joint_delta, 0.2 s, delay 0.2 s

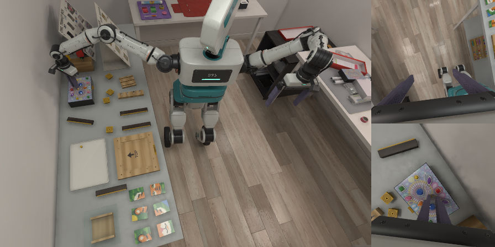R joints 43 121 -108 54 -31 65 -51, -43 -796 82, 0 0 -100, -58 -81 0, 16. L joints -18 140 49 88 139 -106 35, 379 275 425, 0 0 -100, 0 -100 0, 128. Torso joints 308. Base. Camera 881 -296 1121, -50 14 -85, 10 99 10

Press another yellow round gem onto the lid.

R517483478481505497493500 L500502501500501500501500 B500500500
